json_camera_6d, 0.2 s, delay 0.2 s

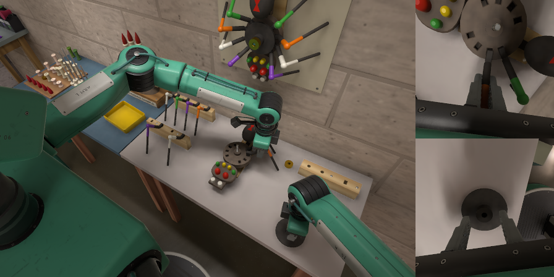R 248 260 747, 8 64 77, -34 74 -58, 48. L 180 47 868, 6 62 78, 33 -75 58, 11. Base. Camera 801, -8 -64 -76
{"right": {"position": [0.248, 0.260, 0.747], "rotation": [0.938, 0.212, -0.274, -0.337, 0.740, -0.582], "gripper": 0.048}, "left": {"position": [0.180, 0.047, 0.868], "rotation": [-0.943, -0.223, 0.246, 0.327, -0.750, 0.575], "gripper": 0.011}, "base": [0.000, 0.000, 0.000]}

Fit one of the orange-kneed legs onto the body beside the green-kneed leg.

{"right": {"position": [0.248, 0.260, 0.747], "rotation": [0.938, 0.211, -0.275, -0.337, 0.740, -0.582], "gripper": 0.048}, "left": {"position": [0.181, 0.054, 0.877], "rotation": [-0.943, -0.223, 0.246, 0.327, -0.750, 0.575], "gripper": 0.000}, "base": [0.000, 0.000, 0.000]}
